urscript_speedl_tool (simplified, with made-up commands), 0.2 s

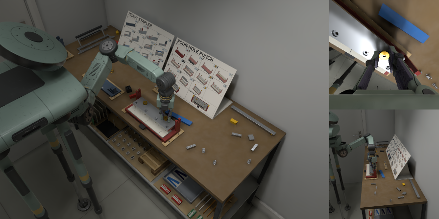R 6 1123 999, 0 100 0, 99 0 -12, 23. Base. Camera 1201, 0 73 68, 100 0 0

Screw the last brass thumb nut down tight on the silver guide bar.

speedl(in_tool([0.006, 0.001, 0.001, 0.00, 0.02, 1.92]), a=5)
rq_move(255)
set_base([0.000, 0.000, 0.00])
